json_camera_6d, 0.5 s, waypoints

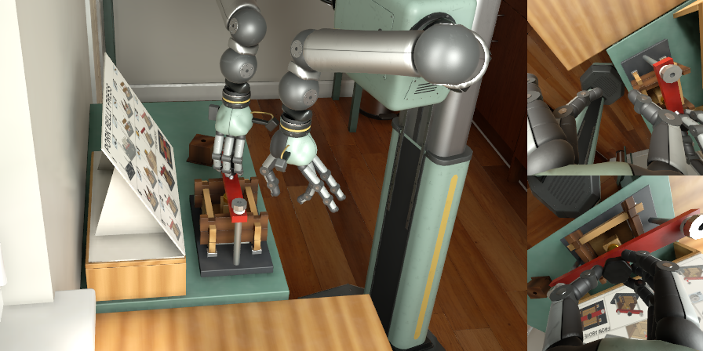R -69 -26 1639, -8 86 50, -23 47 -85, 39, tips 0 -27 145, 23 18 145, 0 30 147, -23 18 145. L 51 35 1511, -6 84 55, -92 -26 30, 38, tips 0 29 145, 23 -102 129, 0 -27 146, -23 -103 129. Base. Camera 1078, 6 -83 -55
{"right": {"position": [-0.069, -0.026, 1.639], "rotation": [0.970, 0.181, -0.164, -0.232, 0.474, -0.849], "gripper": 0.039, "thumb": [0.000, -0.027, 0.145], "index": [0.023, 0.018, 0.145], "middle": [0.000, 0.030, 0.147], "ring": [-0.023, 0.018, 0.145]}, "left": {"position": [0.051, 0.035, 1.511], "rotation": [-0.390, 0.484, -0.784, -0.919, -0.260, 0.297], "gripper": 0.038, "thumb": [0.000, 0.029, 0.145], "index": [0.023, -0.102, 0.129], "middle": [0.000, -0.027, 0.146], "ring": [-0.023, -0.103, 0.129]}, "base": [0.000, 0.000, 0.000]}

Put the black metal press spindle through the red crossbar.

{"right": {"position": [-0.069, -0.025, 1.639], "rotation": [0.744, 0.406, -0.531, -0.661, 0.331, -0.673], "gripper": 0.050, "thumb": [0.000, -0.034, 0.144], "index": [0.023, 0.037, 0.145], "middle": [0.000, 0.036, 0.146], "ring": [-0.023, 0.030, 0.145]}, "left": {"position": [0.051, 0.035, 1.511], "rotation": [-0.390, 0.483, -0.784, -0.919, -0.259, 0.298], "gripper": 0.037, "thumb": [0.000, 0.029, 0.145], "index": [0.023, -0.102, 0.129], "middle": [0.000, -0.026, 0.146], "ring": [-0.023, -0.102, 0.129]}, "base": [0.000, 0.000, 0.000]}
